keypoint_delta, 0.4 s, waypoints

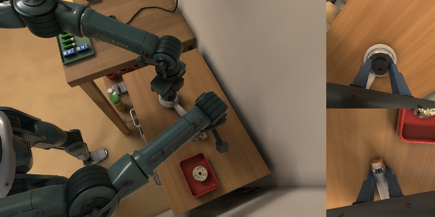R 89 621 174, -1 100 3, -78 1 -62, 23. L -7 583 297, 0 100 0, 61 1 79, 37. Base. Camera 636, -4 92 38, 100 5 0

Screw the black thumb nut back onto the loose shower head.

R500500500482500486518499514 L500500499453500511546500490
